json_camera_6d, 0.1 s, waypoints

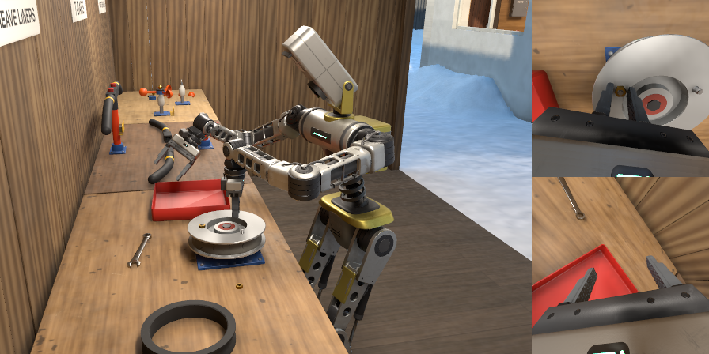R -352 -27 1818, -61 79 -12, -80 -60 7, 88. L -96 112 1622, -1 94 34, -3 34 -94, 25. Base. Camera 753, 0 -94 -33
{"right": {"position": [-0.352, -0.027, 1.818], "rotation": [0.017, -0.133, -0.991, -0.796, -0.602, 0.067], "gripper": 0.088}, "left": {"position": [-0.096, 0.112, 1.622], "rotation": [0.999, 0.018, -0.026, -0.031, 0.335, -0.942], "gripper": 0.025}, "base": [0.000, 0.000, 0.000]}

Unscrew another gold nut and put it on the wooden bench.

{"right": {"position": [-0.352, -0.027, 1.818], "rotation": [0.013, -0.147, -0.989, -0.796, -0.600, 0.079], "gripper": 0.088}, "left": {"position": [-0.097, 0.112, 1.622], "rotation": [0.747, 0.226, -0.625, -0.664, 0.249, -0.705], "gripper": 0.025}, "base": [0.000, 0.000, 0.000]}
